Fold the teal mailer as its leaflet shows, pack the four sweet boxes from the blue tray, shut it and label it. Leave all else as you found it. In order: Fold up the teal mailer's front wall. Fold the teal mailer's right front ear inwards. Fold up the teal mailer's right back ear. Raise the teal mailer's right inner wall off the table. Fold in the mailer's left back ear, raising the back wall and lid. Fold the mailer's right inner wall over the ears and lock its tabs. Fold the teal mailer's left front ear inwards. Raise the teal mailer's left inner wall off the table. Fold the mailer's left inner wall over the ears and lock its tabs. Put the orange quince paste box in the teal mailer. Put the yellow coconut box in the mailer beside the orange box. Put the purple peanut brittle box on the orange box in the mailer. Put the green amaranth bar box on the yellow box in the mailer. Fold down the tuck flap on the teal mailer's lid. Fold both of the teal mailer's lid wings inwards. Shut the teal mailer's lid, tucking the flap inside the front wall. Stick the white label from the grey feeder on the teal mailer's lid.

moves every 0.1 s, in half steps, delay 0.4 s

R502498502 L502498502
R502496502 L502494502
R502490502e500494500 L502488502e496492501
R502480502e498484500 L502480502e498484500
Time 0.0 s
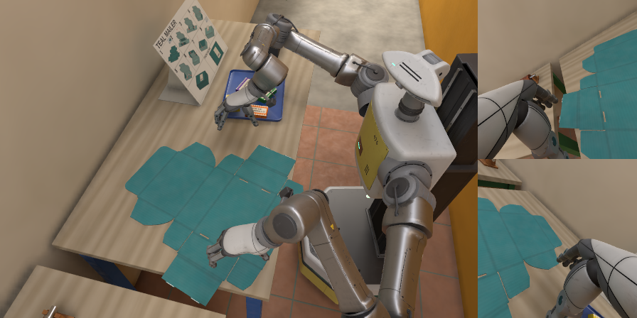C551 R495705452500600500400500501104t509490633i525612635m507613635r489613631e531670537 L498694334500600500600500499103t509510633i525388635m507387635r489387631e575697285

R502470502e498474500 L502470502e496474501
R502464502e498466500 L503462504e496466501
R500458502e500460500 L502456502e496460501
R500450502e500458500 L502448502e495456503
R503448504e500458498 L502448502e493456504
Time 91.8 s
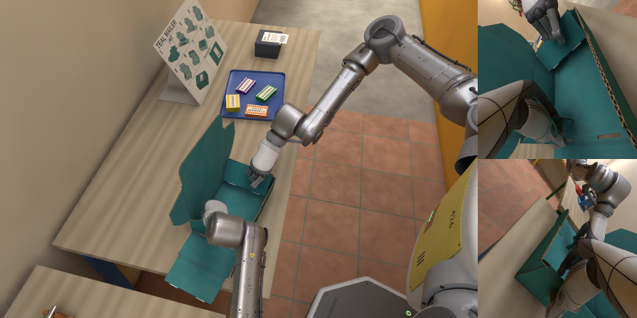C551 R509725411468594512456497410016t516528622i518573622m507547572r489545564e602636464 L474730370464593501499501400000t519456621i520442622m507451565r489454561e502695259

Rt501515495i502485494 Lt503478489
Rt501515495i503483494r500501499 Lt503478489
Rt501516494i503482493m500500499r500501499 Lt503478489
Rt501517494m500500499r500501499 Lt503478489
Rt501517494r500500499 Lt503478489
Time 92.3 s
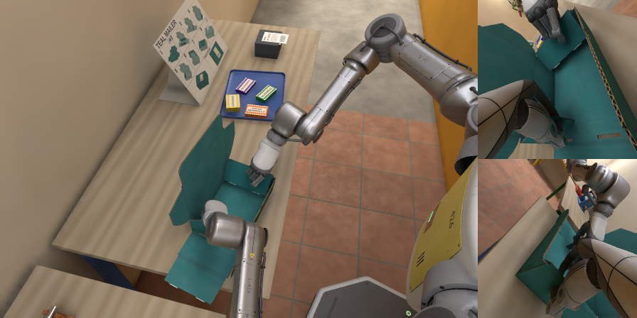C551 R510725411468594512457496410012t517533622i518573623m507548570r489546562e602635464 L474730370464593501499501400000t519456621i520442622m507451565r489454561e502695259

Rt501517494m500500499 Lt503478489
Rt501517494e502512500 Lt503478489
Rt501516494e517534503 Lt503478489
Rt501516494e527556503 Lt503478489
R500502498t501516494e529564500 Lt503478489
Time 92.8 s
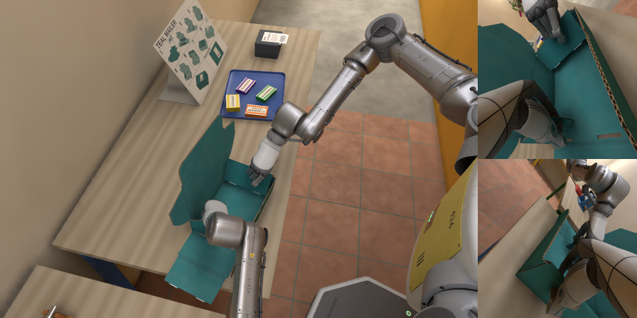C551 R510725412468594512457496410011t517533622i518572624m507548569r489546561e602635464 L474730370464593501499501400000t519456621i520442622m507451565r489454561e502695259

Rt501516494e528566496 Lt503478489
Rt501517494e527570492 Lt503478489
Rt501517494e526574488 Lt503478489
Rt501517494e525576484 Lt503478489
Rt501517494e517562484 Lt503478489
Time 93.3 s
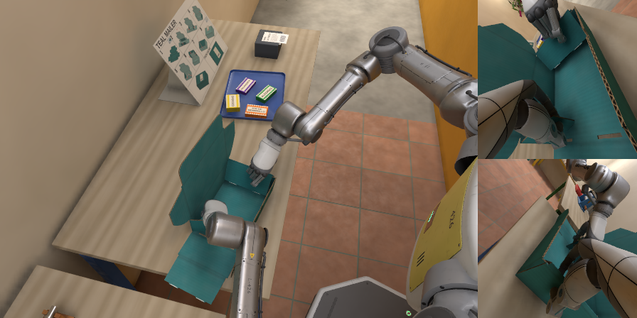C551 R510725412468594512456496410011t517533622i518571623m507548568r489546561e609648465 L474730370465593501499501400000t519456621i520442622m507451565r489454561e502695259

Rt501517494 Lt503478489
Rt501516494 Lt503478489
Rt501516494 Lt503478489
Rt501516494 Lt503478489
R502502498500498500500t501515495i503486494 Lt503478489
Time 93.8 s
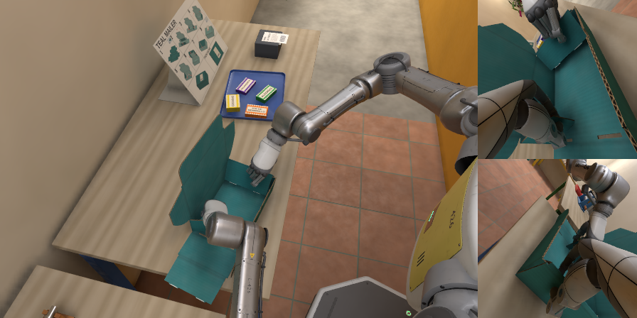C551 R510725412468594512456496410010t517533622i518571623m507548568r489546561e614662462 L474730370465593501499501400000t519456621i520442622m507451565r489454561e502695259

R502496502493498504500t500507498i501493498 Lt503478489
R501492506483500508500t500499500i500501500 Lt503478489
R502490508474500512500 Lt503478489
R502490508470500514500t500499500i500499500m500499506r500498505 Lt503478489
R499500504478500511500t500505499i501494498m500499511r500497509 Lt503478489
R498506502m500499508r500498507 Lt503478489
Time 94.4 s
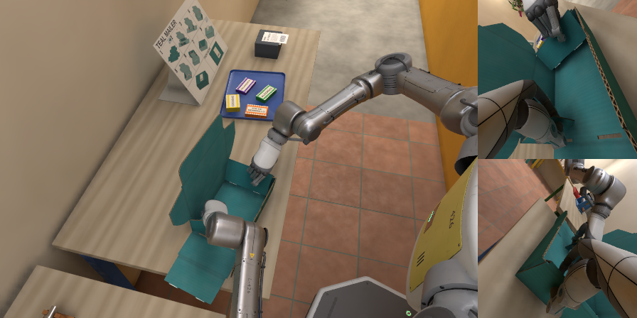C551 R510724412466594508457492410010t517534622i518570623m507548568r489546561e615663462 L474730370465593501499501400000t519456621i520442622m507451565r489454561e502695259

R498514500m500500502r500500502 Lt503478489
R498520500 Lt503478489
R500526500504500497500 Lt503478489
R500532500505500497500m500499501r500500499 Lt503478489
R500538500509500494500 Lt503478489
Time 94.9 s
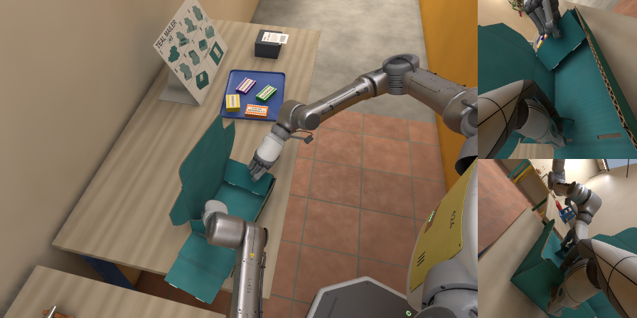C551 R510723412458590491459472413008t517535622i518571623m507547575r489544569e621664462 L474730370464593501499501400000t519456621i520442622m507451565r489454561e502695259

R502542500514500491500 Lt503478489
R502544500516500488500 Lt503478489
R502548500516500488500t500506499i501494499m500498504r500500499 Lt503478489
R504548501514500491500 Lt503478489
R506548501512500491500t501508498i501493498m500499506r500501498 Lt503478489
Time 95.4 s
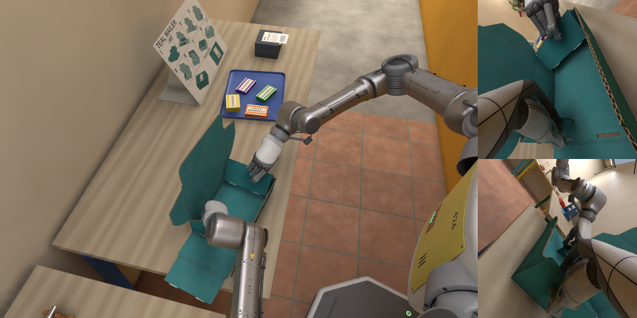C551 R509725412460592498458480411010t517533621i518570622m507549570r489544567e618664462 L474730370464593501499501400000t519456621i520442622m507451565r489454561e502695259

R507548503509500492500 Lt503478489
Rt501510498i501492498m501499506r500501498 Lt503478489
Lt503478489
Rt501511498i502491498m501499505r500500498 Lt503478489
Rt501512497i502490497 Lt503478489
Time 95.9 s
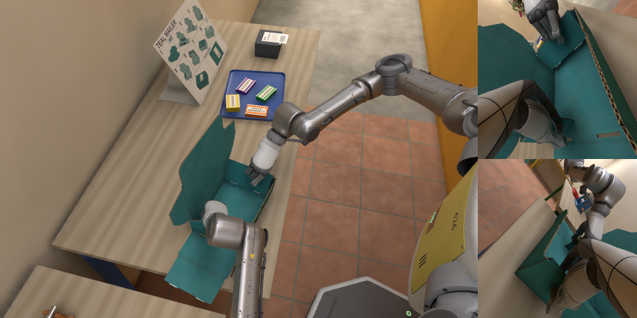C551 R509726412466594510457494410010t517533621i518569622m506549565r489545565e614663461 L474730369464593501499501400000t519456621i520442622m507451565r489454561e501695259

Rt501513497m501499504r500501498 Lt503478489
Rt501514496i502489496 Lt503478489
R509548504502500498500t501514496m501499503r500501498 Lt503478489
R507552503505500497500t501514496 Lt503478489
R509552502507500496500t501515497 Lt503478489
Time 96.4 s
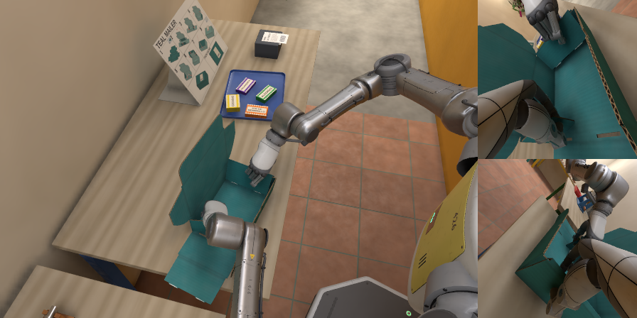C551 R509726412467594511457495410010t517532621i518568622m506549565r489545563e613663461 L474730369464593501499501400000t519456621i520442622m507451565r489454561e501695259

R509550504505500495500t501515497m501500504 Lt503478489
R509548504503500495500t501515497 Lt503478489
Rt502515496 Lt503478489
Rt502515496 Lt503478489
Rt501515496 Lt503478489
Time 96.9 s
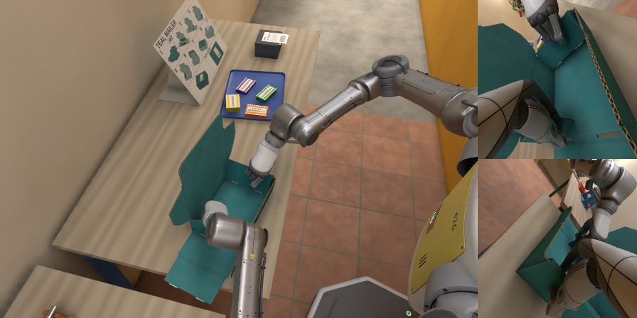C551 R509727412469594516457501410009t517531621i519564621m506549563r489546561e612664461 L474730369464593501499501400000t519456622i520442622m507451565r489454561e501695259

Rt501515496 Lt503478489
Rt501515496 Lt503478489
Rt501515496 Lt503478489
R511532506489500504500t501515496 Lt503478489
R512514508481500508500t501515496 Lt503478489
R512502508476500511500t501515496 Lt503478489
R509494506472500514500t501515496 Lt503478489
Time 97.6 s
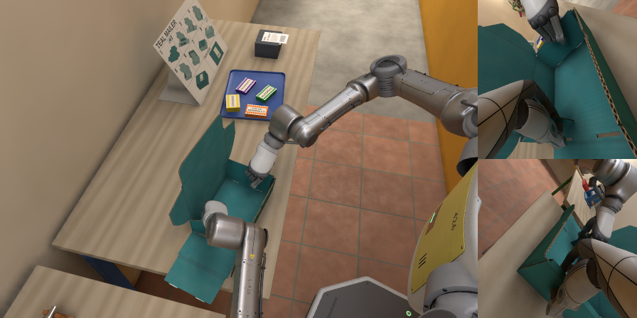C551 R509727412470594518457504410008t517532621i519562620m506549563r489546560e611664461 L474730369464593501499501400000t519456622i520442622m507451565r489454561e501695259

R508492507472500514500t502516495i501493497m500498501 Lt503478489
R505496505476500513500t501515495i501492497 Lt503478489
R502504502484500510500t501513496i502489496 Lt503478489
R502516498t501513496i502488495 Lt503478489
R500524498502500500500t501513495e493504497 Lt503478489
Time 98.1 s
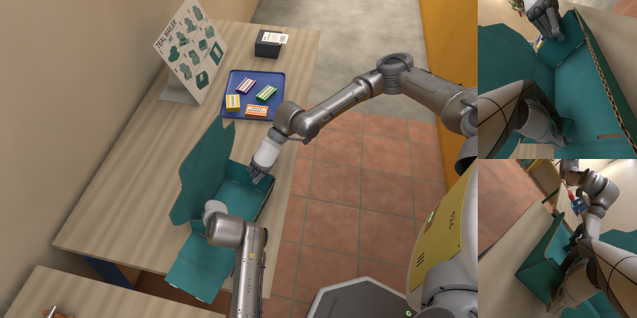C551 R510725412464593502457485411006t517535622i519563621m507550567r489546560e616663462 L474730370465593501499501400000t519456621i520442622m507451565r489454561e501695259

R500532498507500494500t501513496 Lt503478489
R499536496511500492500t501514495i502491495 Lt503478489
R501542496514498491500t501515496 Lt503478489
R501548496514498491500t501515496 Lt503478489
R501554496514500489500t501514496i501493497 Lt503478489
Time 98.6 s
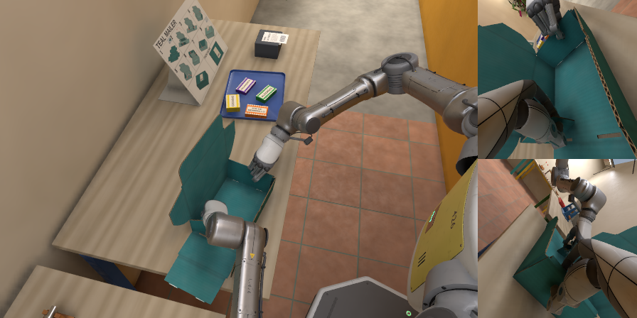C551 R510725413459591496458477412004t517536621i519562622m507550566r489546560e619663463 L474730370464593501499501400000t519456622i520442622m507451565r489454561e502695259

R502554498511500492500t501515496 Lt503478489
Rt501515496 Lt503478489
Rt501515496 Lt503478489
Rt501515496 Lt503478489
Rt501515496 Lt503478489
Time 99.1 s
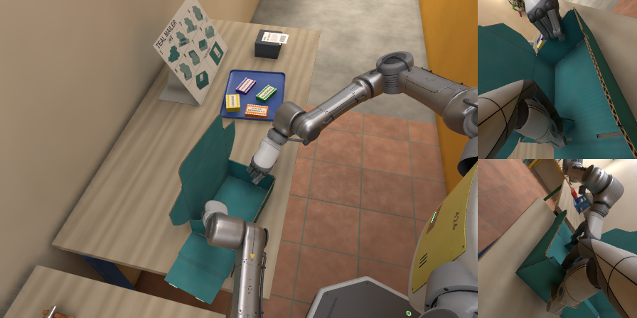C551 R509726413465593509456493410002t517535621i520558620m507549563r489546560e615662462 L474730369464593501499501400000t519456622i520442622m507451565r489454561e501695259

Rt501515496 Lt503478489
Rt501515496 Lt503478489
Rt501515496 Lt503478489
R504552499499498496500t501516496 Lt503478489
R504554499505498495500t501516496 Lt503478489
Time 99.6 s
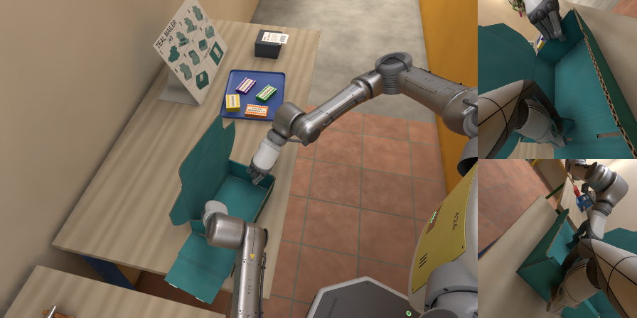C551 R509726413466593511457494410002t517535622i520557619m507549563r489546560e614662462 L474730369464593501499501400000t519456622i520442622m507451565r489454561e501695259

R504554499507500492500t501516496 Lt503478489
R504554499507500492500t501515496 Lt503478489
Rt501515495 Lt503478489
R504550499500500498500t501515495 Lt503478489
Rt501516496 Lt503478489
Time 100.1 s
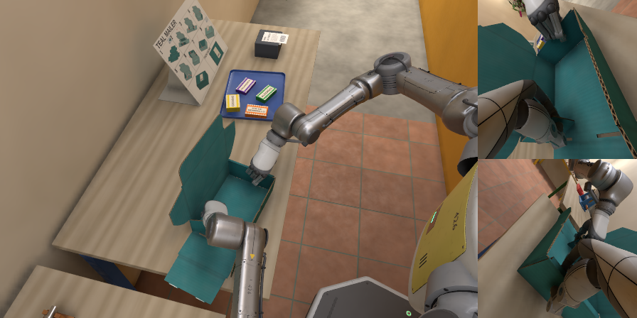C551 R509726413467593514457498410001t517535622i520556619m506548562r489546560e613662462 L474730369464593501499501400000t519456622i520442622m507451565r489454561e501695259

R506550501t501516496 Lt503478489
Rt501516496i500498500 Lt503478489
Rt501516496 Lt503478489
Rt501516495 Lt503478489
R506544501490500502500t501516495 Lt503478489
R508534500479500508500t501516495 Lt503478489
R509530502479502508500t501516495 Lt503478489
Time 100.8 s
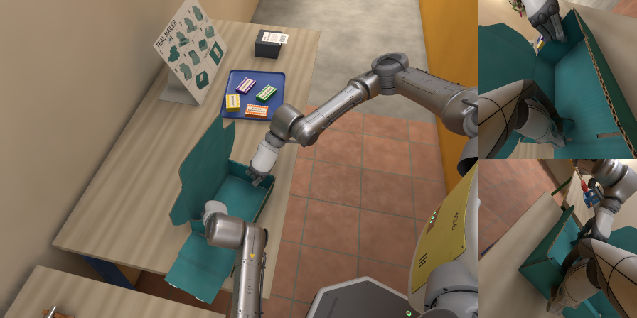C551 R509727413469594517457502410001t517535622i520556619m506548561r489546560e611662461 L474730369464593501499501400000t519456622i520442622m507451565r489454561e501695259

Rt502516495 Lt503478489
R506532501494500501500t502516495i501497498 Lt503478489
Rt502516495 Lt503478489
R506534499t502516494 Lt503478489
Rt501516494 Lt502479490i503517489
